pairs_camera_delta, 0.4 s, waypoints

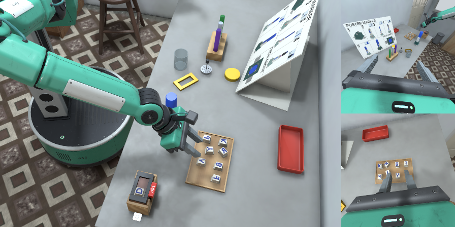R 72 92 902, 62 52 59, -17 82 -55, 36. L 51 -685 1157, 31 95 -10, -94 29 -16, 110. Base. Camera 931, 1 -56 -83

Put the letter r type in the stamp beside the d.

R: position x=+45 y=-5 z=+29 rotation rx=+0.3 ry=-12.2 rz=-23.2 | L: position x=+0 y=+1 z=-1 rotation rx=+0.0 ry=+0.1 rz=-0.1 | base forward=+0 left=+0 turn_left=+0.0
